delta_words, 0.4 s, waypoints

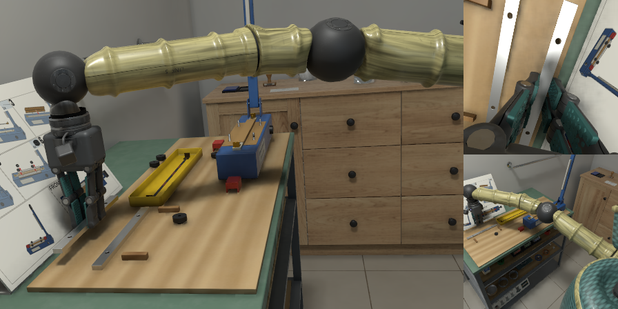R -277 304 777, 0 100 0, -99 0 16, 16. Base. Camera 353, -3 28 96, 100 10 0

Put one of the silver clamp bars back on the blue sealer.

R right 30 up 70 away 30 tipaway 0 close 7 B500500500
